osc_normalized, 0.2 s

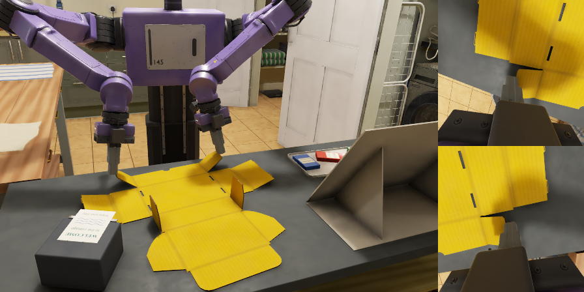R 484 -205 57, 25 -12 -96, 26 -95 18, 0. L 397 104 56, 15 23 -96, 26 -95 -18, 0. Base. Camera 1360 -107 521, -89 19 -42, 20 98 3

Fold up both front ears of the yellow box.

[0.012, -0.053, -0.051, 0.066, 0.028, -0.001, 1.00, -0.011, 0.055, -0.050, -0.075, -0.019, 0.001, 1.00, 0.000, 0.000, 0.000]
